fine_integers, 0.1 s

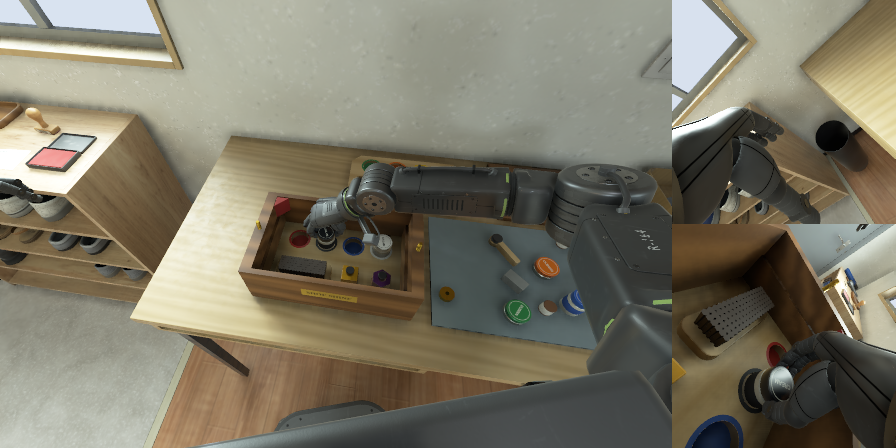R 501 -46 934, 18 -5 -98, 22 98 0, 33, tips 13 18 104, 20 64 105, 5 63 105, -8 36 47, -18 35 43. L 500 480 1091, 0 0 -100, -97 26 0, 81, tips 13 10 103, 18 -89 104, 3 -90 105, -11 -90 102, -24 -88 86. Base. Head -9 54. Camera 126 -9 1495, 57 -9 -81, -15 -99 0
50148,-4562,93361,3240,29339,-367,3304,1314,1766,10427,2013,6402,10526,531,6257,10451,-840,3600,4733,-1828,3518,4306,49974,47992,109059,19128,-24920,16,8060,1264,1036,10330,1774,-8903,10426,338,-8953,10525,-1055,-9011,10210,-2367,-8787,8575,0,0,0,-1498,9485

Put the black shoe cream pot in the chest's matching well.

50152,-4554,92750,3247,29334,-363,1824,1362,3378,10084,1910,5480,10382,520,5489,10206,-856,3535,4693,-1799,3522,4312,49994,48006,109044,19130,-24924,-2,8060,1262,1034,10330,1774,-8903,10426,338,-8953,10525,-1055,-9011,10210,-2367,-8787,8574,-21,-9,0,-1475,9473
